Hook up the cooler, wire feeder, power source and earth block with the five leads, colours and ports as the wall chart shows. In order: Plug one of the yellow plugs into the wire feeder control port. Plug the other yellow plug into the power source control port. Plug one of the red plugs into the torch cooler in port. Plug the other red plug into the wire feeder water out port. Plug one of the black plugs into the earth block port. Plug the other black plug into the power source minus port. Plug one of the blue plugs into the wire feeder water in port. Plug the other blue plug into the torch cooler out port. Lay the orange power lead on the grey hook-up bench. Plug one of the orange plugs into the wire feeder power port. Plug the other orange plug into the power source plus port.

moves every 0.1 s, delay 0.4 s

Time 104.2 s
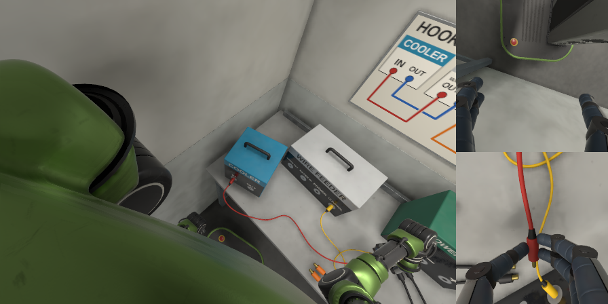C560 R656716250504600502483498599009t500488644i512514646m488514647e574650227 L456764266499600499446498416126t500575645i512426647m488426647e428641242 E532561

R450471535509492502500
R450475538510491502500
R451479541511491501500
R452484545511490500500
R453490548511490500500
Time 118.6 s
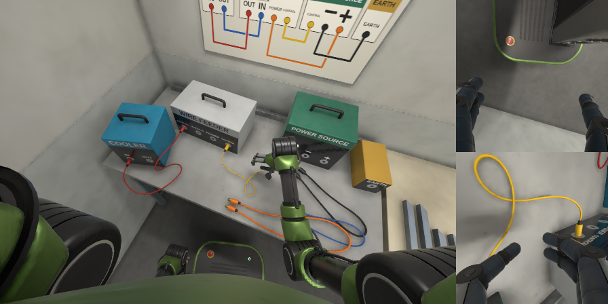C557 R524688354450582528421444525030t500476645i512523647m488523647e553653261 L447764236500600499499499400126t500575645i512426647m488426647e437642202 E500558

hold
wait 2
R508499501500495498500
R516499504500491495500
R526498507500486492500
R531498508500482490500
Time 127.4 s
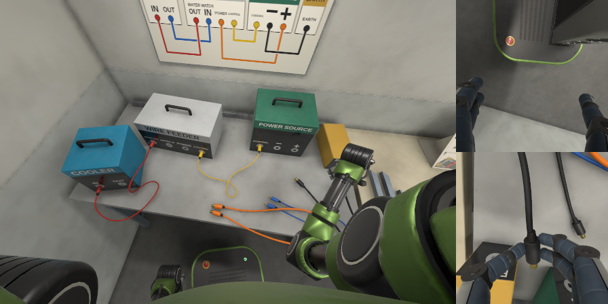C557 R625684339497599513401499484015t500484644i512517646m488516646e561653263 L447765230500600499511499401126t500575645i512426647m488426647e441642194 E493557

R504507521
R500502511
hold
hold
hold
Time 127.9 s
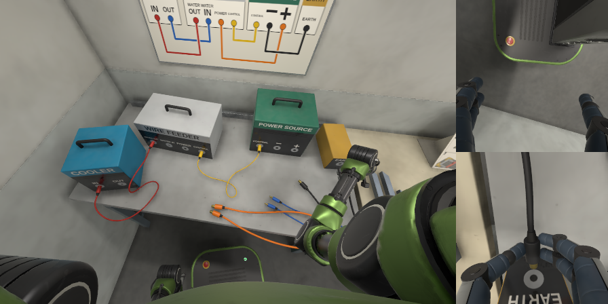C557 R638695345500599513400499503015t500484644i512517646m488516646e568651271 L447764230500600499511499401126t500575645i512426647m488426647e440642194 E493557

hold
R499500502
R500500504
R500500506
R500499507
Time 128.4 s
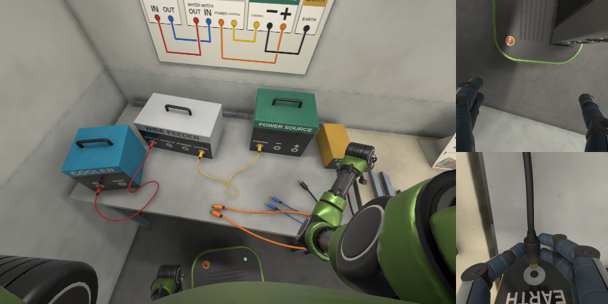C557 R639696348500599513400500503015t500484644i512517646m488516646e569650273 L447765230500600499511499401126t500575645i512426647m488426647e440642194 E493557

R500499507500499500500
R500499507
R500500507
R500500507501500500500
R500499507
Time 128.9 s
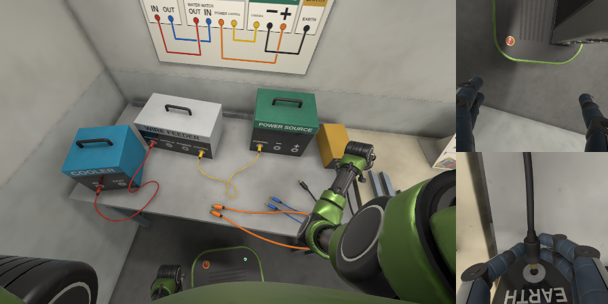C557 R639696350500599513400500503015t500484644i512517646m488516646e570650274 L447765230500600499511499401126t500575645i512426647m488426647e440642194 E493557

R500498507
R499499506
R499499506
R500499506
R500499505
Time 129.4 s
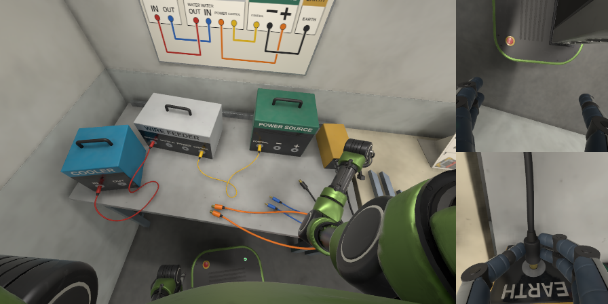C557 R639696354500599514400500502015t500484644i512517646m488516646e571649277 L447765230500600499511499401126t500575645i512426647m488426647e440642194 E493557

hold
hold
hold
R499499503
R499499505t500525488i500474487m500474487
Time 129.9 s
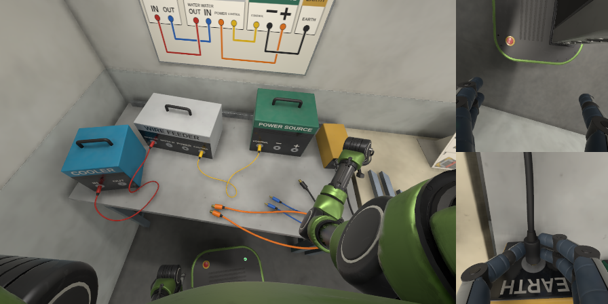C557 R639696355500599514400500502015t500484644i512517646m488516646e572649278 L447765230500600499511499401126t500575645i512426647m488426647e440642195 E493557

R500499508
R500499510
R500499512
R500499512
R500499511
hold
Rt500528485i500477490m500476489
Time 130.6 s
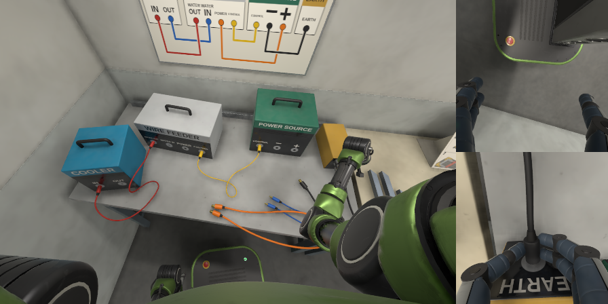C557 R639696357500599513400500502015t500484644i512516646m488516646e572648280 L447765230500600499511499401126t500575645i512426647m488426647e441642195 E493557

hold
R500499505
R500499502
R499499499
R499499498
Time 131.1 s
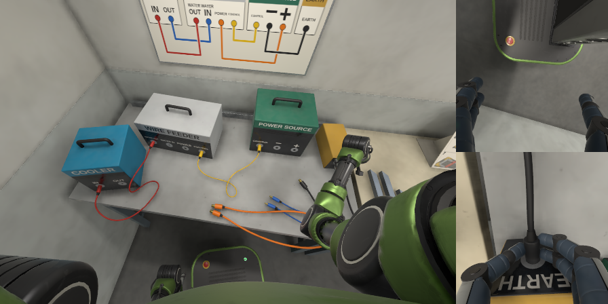C557 R639696358500599513400500502015t500484644i512517646m488516646e573648281 L447765230500600499511499401126t500575645i512426647m488426647e441642196 E493557

R499499498
hold
hold
R499499500
R499500501t500522489i500482492m500481492
Rt500508497i500494498m500493498
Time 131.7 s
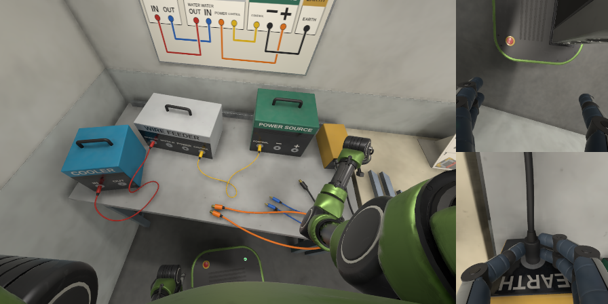C557 R639696356500599514400500502015t500484644i512517646m488516646e572648279 L447765230500600498511498401126t500575645i512426647m488426647e440642194 E493557

Rt500499500i500501500m500501500
Rt500498500i500502500m500502500
Rt500497500i500503500m500503500
Rt500497500i500503500m500503500
Rt500497500
Ri500502500m500503500
Rt500498501i500502500
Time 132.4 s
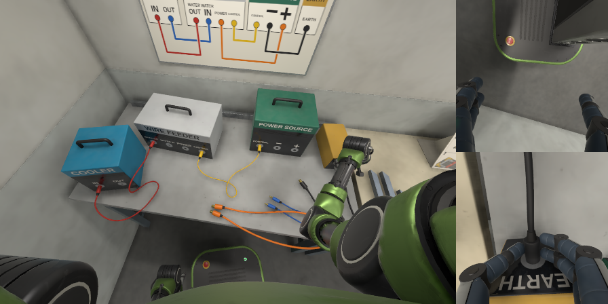C557 R639696357500599514400500502020t500482644i512519646m488518647e572648279 L447765230500600499511499401126t500575645i512426647m488426647e441642195 E493557

Rt500498501m500502500
Rt500498501
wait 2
R499486493t500499500
R499473485500499500500
R498465470500495500500
R494467458500490500500
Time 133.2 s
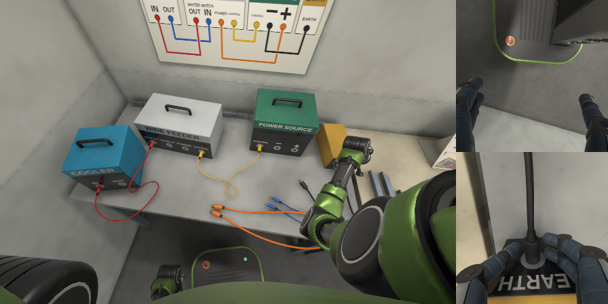C557 R639696357500599514400500502029t500477645i512523647m488523647e572648279 L447765230500600498511499401126t500575645i512426647m488426647e440642194 E493557

R481477454500486500500
R465488459500484500500
R450499472500483500500
R440506484500483500500
R436511493500483500500
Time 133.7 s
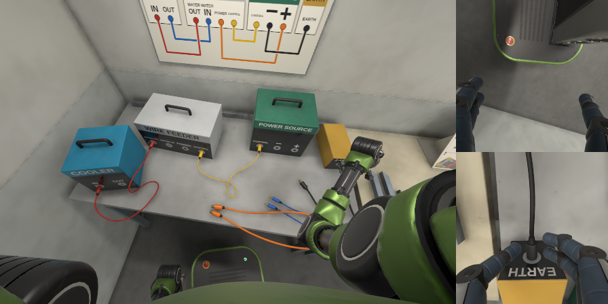C557 R638686347499599514400500495030t500476645i512523647m488523647e570650274 L447765230500600498511498401126t500575645i512426647m488426647e440642194 E493557

R436515497499484501500
R439519498500484501500
R444521498500485501500
R452520498500489501500
R462516498500493501500
